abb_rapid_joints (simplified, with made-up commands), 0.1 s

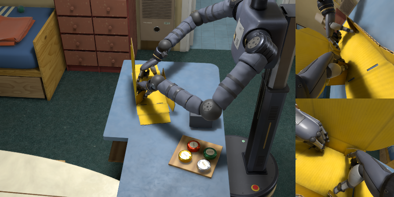R joints 48 39 -73 96 37 -45 62, 562 -83 21, -3 34 -94, 99 14 2, 74, tips 16 -13 122, 17 109 123, 6 44 75, -10 40 66, -21 39 60. L joints 44 31 -60 87 60 -46 -40, 581 64 24, 33 1 -94, -23 97 -7, 0, tips 20 -58 121, 19 -73 125, 3 -57 129, -11 -50 119, -22 -87 109. Torso joints 750. Base. Camera 505 1546 1236, 3 -77 -63, -100 -2 -2
T_ROB_R: MoveAbsJ [48.3,38.7,-72.7,95.8,36.6,-44.8,62.5], v10, fine, tool0;
T_ROB_R: g_MoveTo 73.9;
T_ROB_R: Set_thumb [15.9,-12.7,121.8];
T_ROB_R: Set_index [16.5,108.6,122.7];
T_ROB_R: Set_middle [6.4,43.9,74.7];
T_ROB_R: Set_ring [-9.8,40.2,65.9];
T_ROB_R: Set_little [-21.3,38.8,59.5];
T_ROB_L: MoveAbsJ [43.9,30.7,-59.7,87.4,60.1,-46.4,-39.7], v10, fine, tool0;
T_ROB_L: g_MoveTo 0.0;
T_ROB_L: Set_thumb [19.7,-58.5,120.7];
T_ROB_L: Set_index [19.3,-73.3,124.6];
T_ROB_L: Set_middle [3.0,-56.9,129.0];
T_ROB_L: Set_ring [-11.4,-50.5,119.3];
T_ROB_L: Set_little [-22.2,-86.6,108.9];
Set_torso [750.0];
Set_base [0.0,0.0,0.0];

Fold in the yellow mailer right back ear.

T_ROB_R: MoveAbsJ [48.3,38.6,-72.7,95.5,36.7,-44.7,62.3], v20, fine, tool0;
T_ROB_R: g_MoveTo 71.4;
T_ROB_R: Set_thumb [13.9,-10.7,121.8];
T_ROB_R: Set_index [15.2,107.1,123.4];
T_ROB_R: Set_middle [6.6,43.7,75.0];
T_ROB_R: Set_ring [-9.8,40.2,65.3];
T_ROB_R: Set_little [-20.7,38.9,59.5];
T_ROB_L: MoveAbsJ [43.6,30.4,-59.8,86.6,60.0,-46.3,-39.2], v40, fine, tool0;
T_ROB_L: Set_thumb [22.1,-90.2,97.8];
T_ROB_L: Set_index [20.5,-61.3,121.9];
T_ROB_L: Set_middle [5.3,-33.3,117.1];
T_ROB_L: Set_ring [-11.4,-49.9,118.9];
T_ROB_L: Set_little [-27.3,-85.1,109.7];
